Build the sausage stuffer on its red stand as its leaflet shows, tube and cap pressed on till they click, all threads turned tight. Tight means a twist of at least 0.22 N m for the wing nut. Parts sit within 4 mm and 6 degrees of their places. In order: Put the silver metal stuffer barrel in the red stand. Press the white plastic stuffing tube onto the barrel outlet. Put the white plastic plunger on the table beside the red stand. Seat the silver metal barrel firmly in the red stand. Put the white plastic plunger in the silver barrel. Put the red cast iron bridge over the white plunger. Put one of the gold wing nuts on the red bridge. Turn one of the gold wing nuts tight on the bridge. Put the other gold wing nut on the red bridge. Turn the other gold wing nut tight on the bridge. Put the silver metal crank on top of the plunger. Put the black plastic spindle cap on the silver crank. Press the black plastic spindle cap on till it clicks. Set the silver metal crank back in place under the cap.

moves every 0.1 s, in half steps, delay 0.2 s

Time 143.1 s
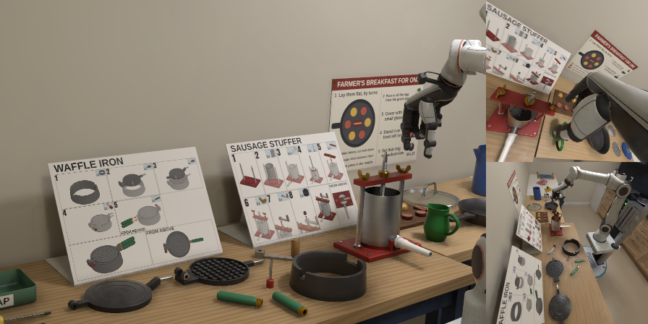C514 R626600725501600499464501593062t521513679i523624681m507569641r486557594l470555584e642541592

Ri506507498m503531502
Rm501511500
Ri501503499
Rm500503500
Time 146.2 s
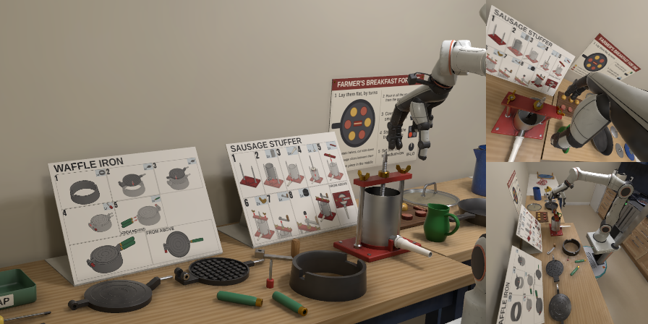C514 R618600721501600500464501593103t521506676i534630678m509632678r486557594l470555584e641540589

R441506472t500511500i500488500m500488500
R441510472t500509500i500488500m500488500
R441510472t500508500i500488500m500488500
R444512473t500508500i500488500m500488500
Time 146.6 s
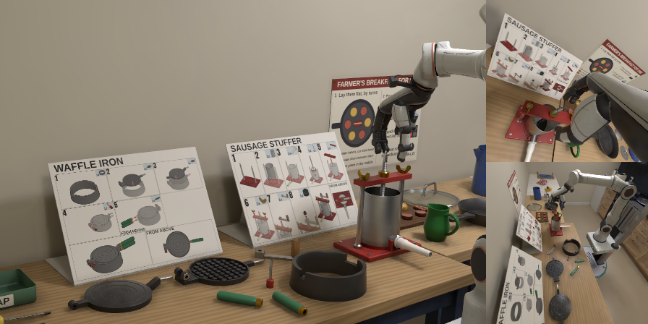C514 R605602715501600500464501593071t521522676i534614678m509616678r486557594l470555584e642540584

R444512473t500508500i500489500m500488500
R444516473t500507500i500495500m500495500
R445516475t500502500i500497500m500496500
R445518475t500502500
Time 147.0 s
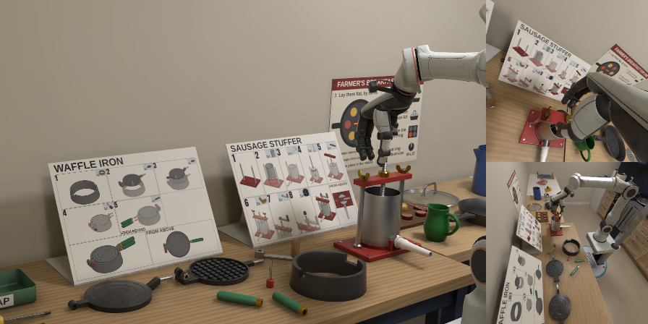C514 R592605709501600500464501593045t521532676i534599678m509600678r486557594l470555584e643540582

R446520472t500504499i500496499m500497499r500500499
R446522474t500501500i500499500m500499500r500500501
R446524474t500503500i500498500m500498500r500500499
R446528474t501510498i499496499m500495499r500500496l500501497
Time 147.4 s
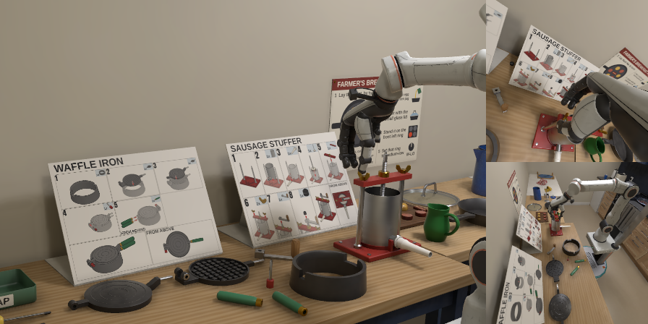C514 R579609704501600500464500593038t521536676i534596678m508597677r486557593l470555584e643540582

R447528476t500499500i500501500m501500500r500499500l500500501
R450530477r500500502l500500501
R452534477m500503501
R453534476t500498501
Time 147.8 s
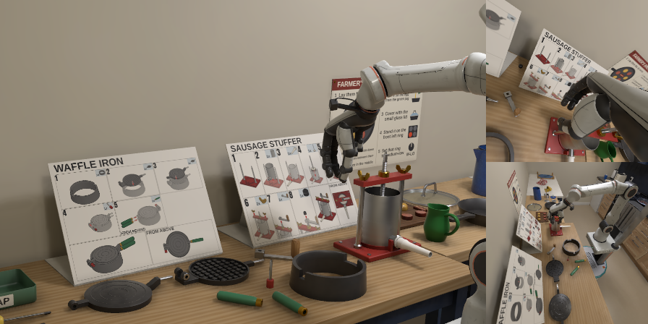C514 R567615699501600500464500593034t522539676i533595678m509595677r486557592l470556584e643540584

R453536476
R457540479
R457544481
R460546482
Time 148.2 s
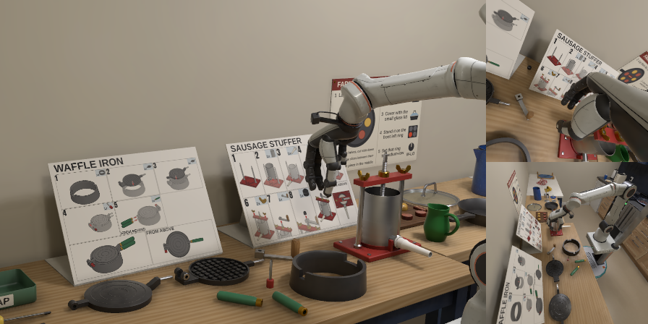C514 R556623694501600500464500593040t521536677i534597678m509597678r486557594l469556584e640540587

R462546482
R466550482
R471552485
R476556487
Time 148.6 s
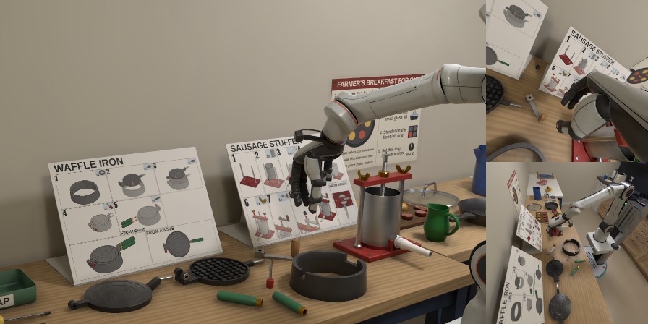C514 R547634690501600500464500593039t521536677i534597678m509597678r486557594l469556584e636541591

R482554491
R490546495
R497532497
R501520497
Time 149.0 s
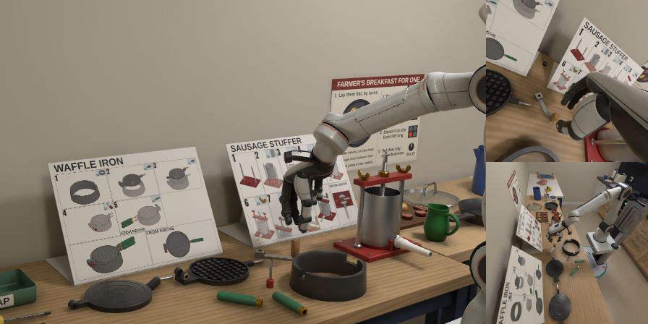C514 R542646687501600500464501593039t521536677i534597678m509597678r486557594l469556584e631541595

R502510499
hold
hold
hold
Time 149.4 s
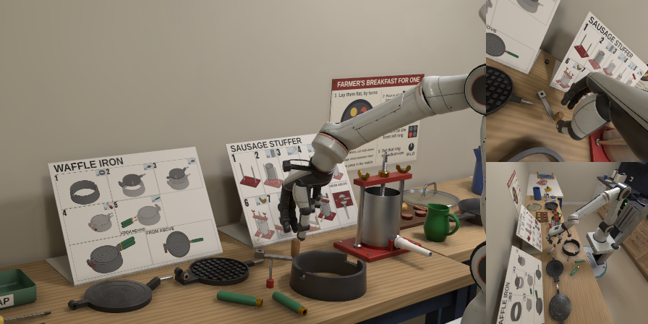C514 R541650687501600500464500593039t521536677i534597678m509597678r486557594l469556584e629542596

hold
hold
R504498501
R505500502
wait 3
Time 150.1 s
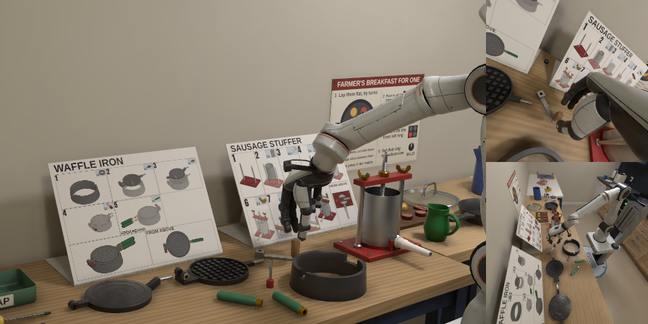C514 R542650688501600500464500593039t521536677i534597678m509597678r486557594l469556584e630542596

R502508499
R502522499503500501500
R503538501
R503544501t500504500i500498500m500497500
R503534501t500506500i500496500m500495500
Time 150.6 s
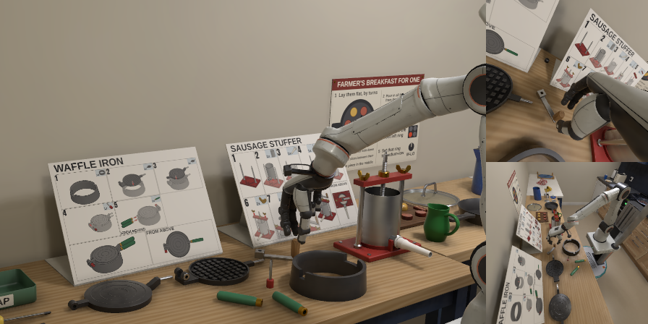C514 R542654688500600501464499593039t521536677i534597678m509597678r486557594l469556584e629542597

R502518499t500506500i500496500m500495500
Rt500505500i500495500m500495500
Rt500504500i500495500m500495500
Rt500505500i500495500m500495500
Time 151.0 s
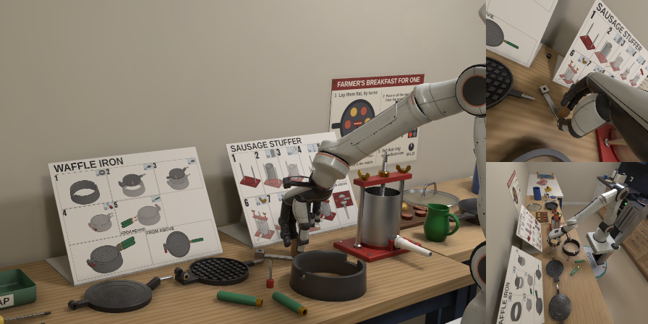C514 R542660688500600501464499593029t521542677i534593678m509592678r486557594l469556584e626543599

Rt500505500i500495500m500495500
Rt500505500i500495500m500495500
Rt500505500i500495500m500495500
Rt500502499i500499499m500499499
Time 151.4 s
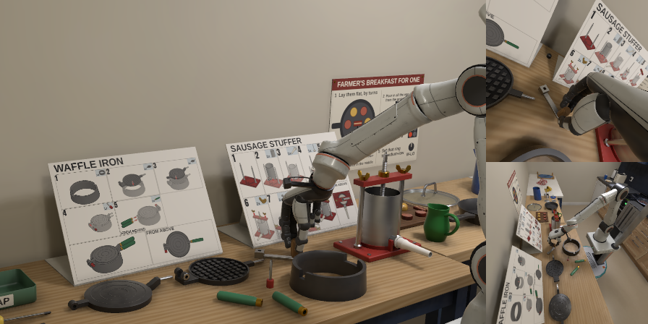C514 R542660688500600501464499593017t521547677i534586678m509585678r486557594l469556584e626543599

R502500499t501511496i499496498m500496497r500500498l501500498
Rt502520493i498492497m500492496r500500496l501501496
Rt502525491i498488496m499489495r500500496
Rr500500496l501501496
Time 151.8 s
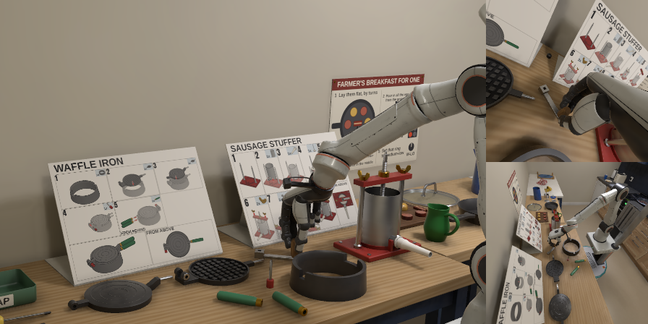C514 R542660688500600501464499593014t522549676i534585678m509584677r486557593l470556583e626543599

Rt502523492r500500496l501501497
R502496499r500501496l501501497
R502488499r500501496l500501497
R502474499500498500500
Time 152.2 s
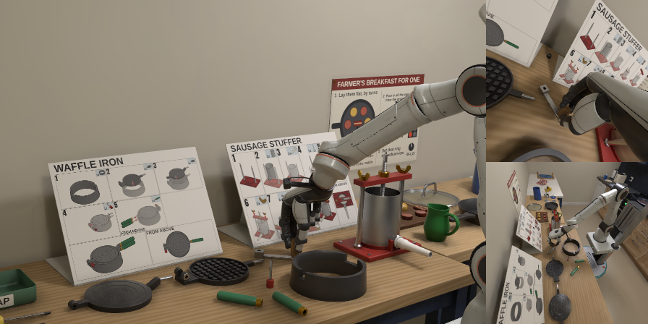C514 R542660688500600501464499593012t522550676i534585678m508583677r486557587l470557578e626543599

R505448507500496500500i497488496r500501496l500501497
R509424514500494500500
R519408525498492501500r499501497l500501497
R529406534498488501500r499502498
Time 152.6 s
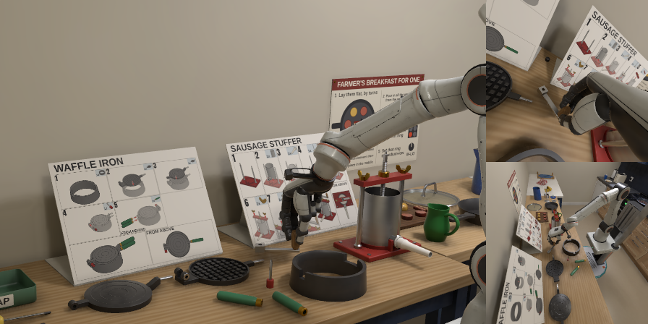C514 R542653689500600501462499592012t521551676i534585678m508583677r486558583l470559575e628542598

R536406542499484503500
R541410545499484503500
R546416546499482503500r500501499
R551418548501482502500
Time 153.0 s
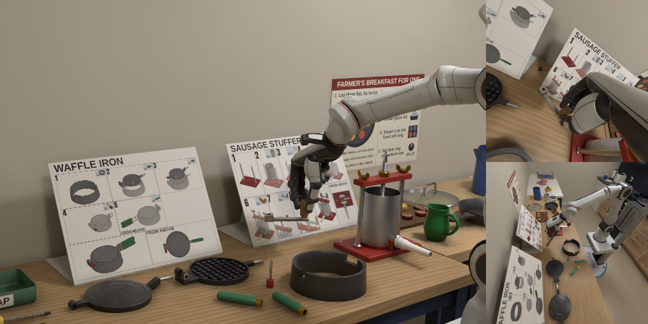C514 R549633697499600500453499588012t521551676i534585678m508583677r486560580l469559572e634541594

R555422549501480502500
R559424547501480502500
R565428547499480503500
R571432545498478501500
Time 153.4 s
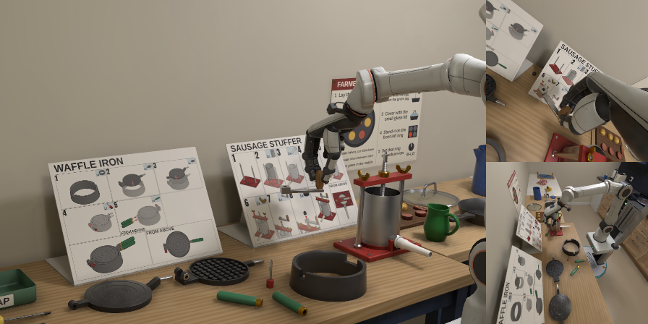C514 R560616707498600500441499581012t521551676i534585678m508583677r486561580l469559572e637541593

R575436546500478500500
R577440545501480502500
R580444540499480503500
R585448538498480501500
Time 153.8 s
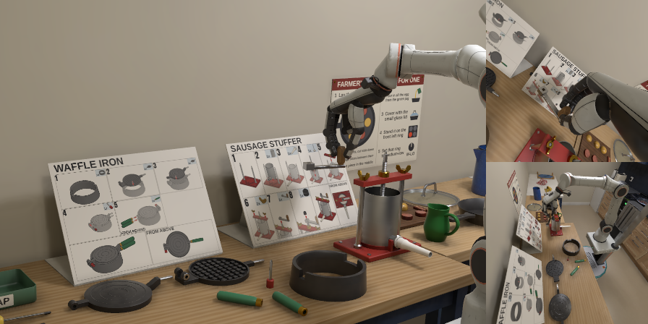C514 R575601717497600499429498570012t521551676i534585678m508583677r486561580l469559572e637541598

R589450537498480501500
R592454532498482501500
R594460526498484501500
R596464521498484501500i497486495
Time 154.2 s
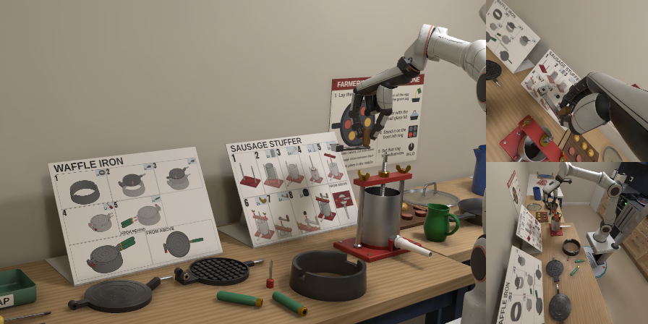C514 R594590725495600499419497559012t521551676i534585678m508583677r486561580l469559572e638543607

R599472516497486499500
R594484509497488499500
R573510502497492499500
R546530499497496499500
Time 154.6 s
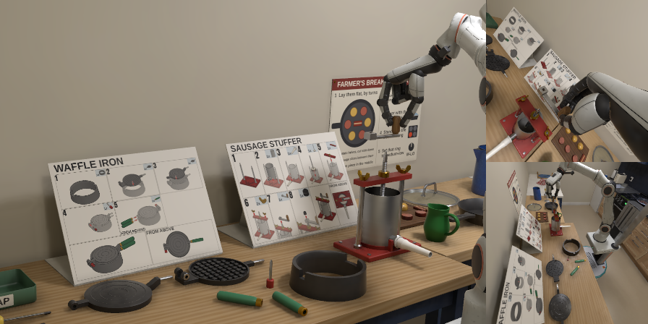C514 R615583730495600498413496549012t521551676i534585678m508583677r486561580l469559572e643546618

R518532496497498497500
R503518497
R499508498
hold
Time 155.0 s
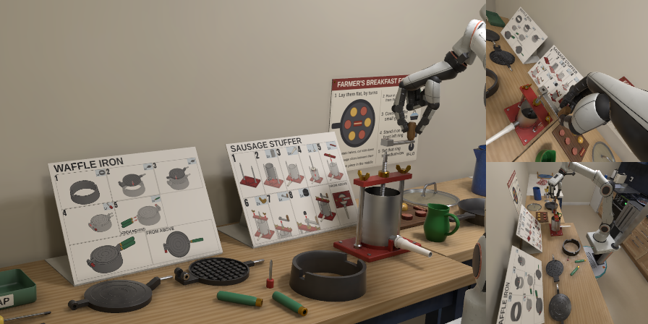C514 R623588730495600497411497546012t521551676i534585678m508583677r486561580l469559572e646547620

hold
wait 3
R501498496
R498498494
hold
